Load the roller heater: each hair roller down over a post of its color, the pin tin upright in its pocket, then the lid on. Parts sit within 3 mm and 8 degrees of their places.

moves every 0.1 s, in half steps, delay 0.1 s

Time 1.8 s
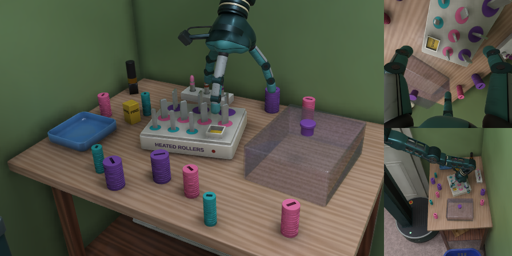C528 R515591463500600500544500590148t500416653i573542653m427542653e486509430

hold
R503498500501496501500t500506500i495497500m505497500
R510496498501488501500t500512500i490494500m510494500
R514496497503480503500t500511500i490494500m510494500
R517494496504476504500t500508500i491495500m509495500
R522492493504472504500t500506500i491495500m509495500
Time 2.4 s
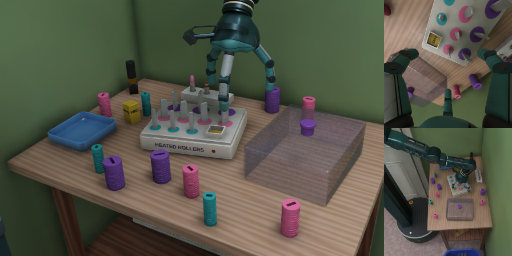C528 R517591463498600502534499594127t500428653i562536653m438536653e487509429

R524490492504466504500t500505500i491495500m509495500
R524492489504464504500t500506500i491495500m509495500
R522492488507462504500t500507500i491495500m509495500
R521492486507462504500t500508500i490494500m510494500
R519492482507464501500t500508500i490494500m510494500
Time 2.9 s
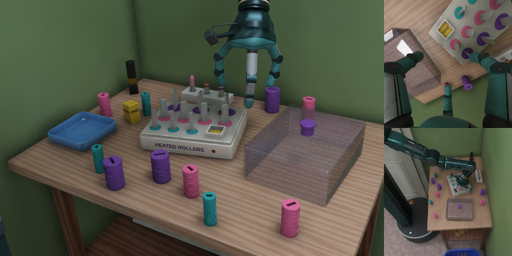C528 R523588460492600506501494600099t500438653i549528653m451528653e487512426

R515494478507464498500t500508500i490494500m510494500
R510496474506462500500t500508500i490494500m510494500
R507496469507462498500t500508500i489494500m511494500
R502498459506464497500t500510500i489494500m511494500
R493504445505464494500t500512500i489494500m511494500
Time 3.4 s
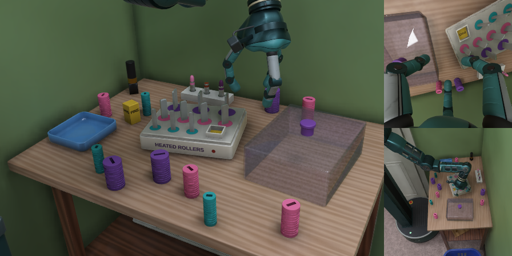C528 R527587453490599509467488593066t500451653i533519653m467519653e483523417

R487506431504466493500t500512500i495497500m505497500
R479510416501472490500t500513499i496498499m504498499
R475514406498478487500t500504499i497498499m503498499
R476518399495482487500t500507498i488493496m512493496
R481520396494484489500t500503500i499499500m501499500
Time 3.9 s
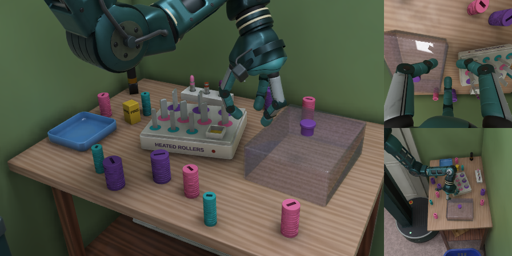C528 R522589431496600508442491581042t500467652i524514652m476514652e469539398

R492522396494486492500t500503501
R504522398493484493500i504502501m496502501
R518520400493480496500t500506498i492496497m508496497
R531518404494478497500t500502500i501501501m499501501
R537516420494478500500i503502501m497502501
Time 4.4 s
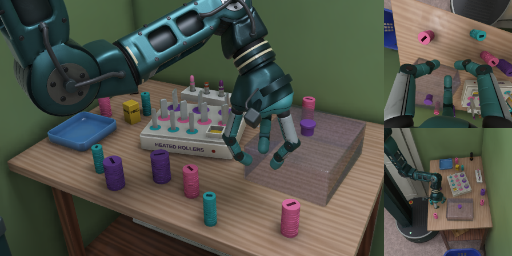C528 R524595402502600502428499570030t500474651i519511651m481511651e455545380

R537512439496480502500
R531508458497484503500
R523504472497490500500
R513502485499494499500
hold
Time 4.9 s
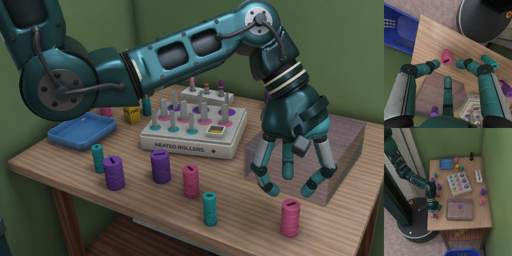C528 R532598389500600500419500558038t500472653i524514652m476514652e456545377

R500498500
hold
hold
R500504500
R501518499
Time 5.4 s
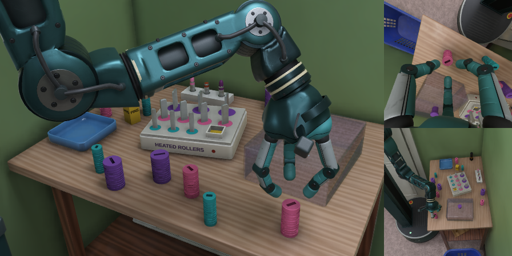C528 R532597388500600500419500558038t500472653i524514652m476514652e456545377

R503532497
R503538497500500503500
R501536499
R500528500
R500518500
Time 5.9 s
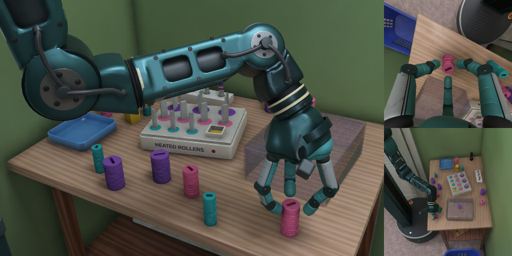C528 R533606388499600500418499558038t500472653i524514652m476514652e457545378

hold
hold
hold
Rt500505500i496498500m504498500
hold
Rt500505500i496498500m504498500
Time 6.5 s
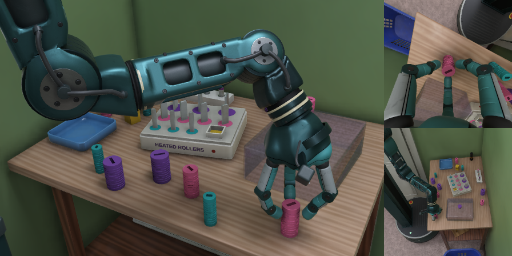C528 R533608388499600500418499558034t500475653i522513652m478513652e457545378

Rt500505500i496498500m504498500
Rt500505500i496498500m504498500
Rt500505500i496497500m504498500
Rt500502499i497498499m502499499
Rt500506497i492495496m508496496
Rt500510495i487493493m513493493
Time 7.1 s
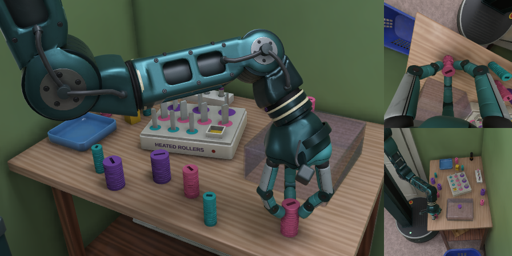C528 R533607388499600500418499558025t500480653i519511653m482511653e457545378

Rt500512495i486492493m514492493
Rt500511495
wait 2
R500486500t500509496i489493494m511494495
R500470500t500507497i491495496m509495496
R500444500
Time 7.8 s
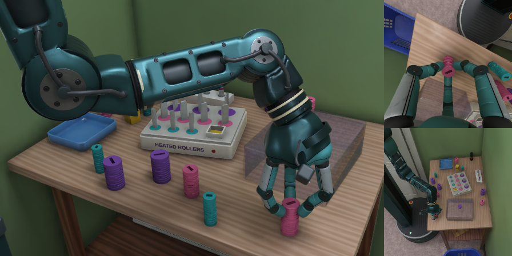C528 R533606388499600500418499558023t500481652i518510652m483510652e456545377

R499420501
R498408509t500508496i490494495m510494495
R494408522500500500500t500509496i488493494m511494495
R487426547500498500500t500510495i487493493m513493493
R481448574t500511495i486492493
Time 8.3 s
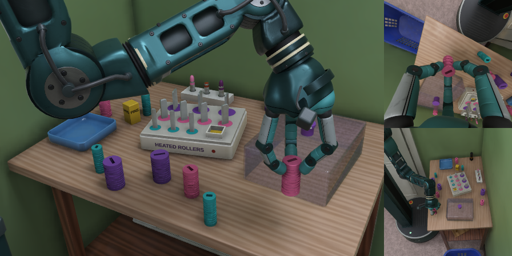C528 R532586390500600500419500558023t500481652i518510652m483510652e458545378

R476472592499498501500
R473488597499496501500
R471498600501496501500
R472500602
R473500600501498501500
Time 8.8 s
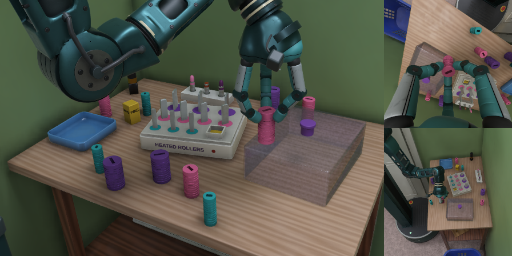C528 R525578414500600499417500556023t500481652i517510652m483510652e461543387

R473500600500496500500
R473500600500496500500
R472500599501496501500
R472502599
R473504595501498501500
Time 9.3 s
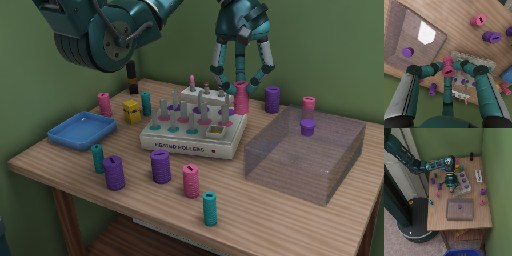C528 R517578442500600499415500553022t500481652i517510652m483510652e464539401

R478510580500496500500
R483516563
R489518539
R495516517
R499510504
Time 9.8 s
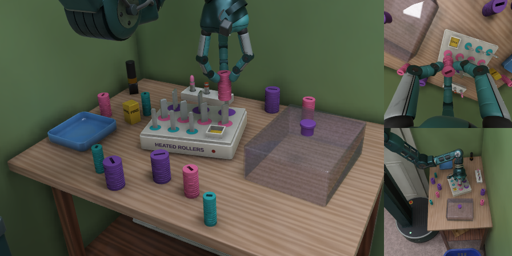C528 R511582461500600499414500551022t500481652i517510652m483510652e465533414

R500502500503500500500
R500500500
hold
hold
hold
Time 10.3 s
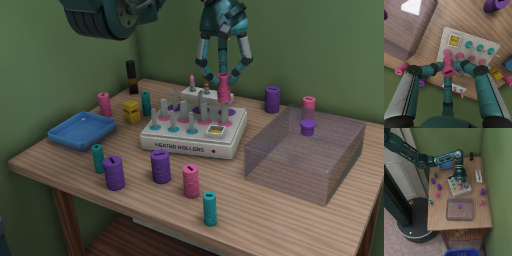C528 R511583462500600500414500551022t500481652i517510652m483510652e465533413

hold
R500500500499498501500
R503504503
R504506504499498501500
R503508500
R501510499
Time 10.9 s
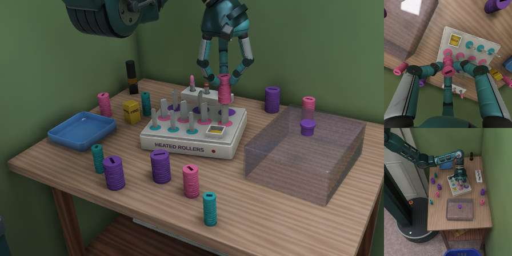C528 R512584463499600499413499550022t500481652i517510652m483510652e466532414

R499510499
R499510499
R500510500
R500510500
R500510500
